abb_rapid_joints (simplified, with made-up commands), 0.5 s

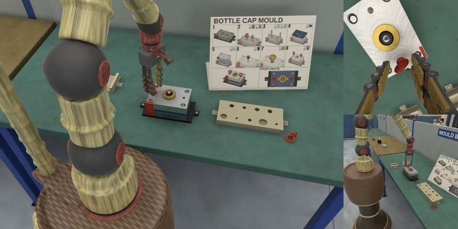R joints -23 5 35 105 1 35 -64, 463 186 983, -1 0 -100, -100 6 1, 42. Torso joints 277. Base. Camera -203 -402 1807, 53 40 -75, 59 -81 -2
MoveAbsJ [-23.0,5.1,34.6,104.9,0.6,35.4,-63.8], v10, fine, tool0;
g_MoveTo 41.7;
Set_torso [277.1];
Set_base [0.0,0.0,0.0];

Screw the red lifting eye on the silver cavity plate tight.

MoveAbsJ [-23.1,4.9,34.7,105.0,0.4,35.4,-128.6], v10, fine, tool0;
Set_base [-0.2,-0.1,0.0];
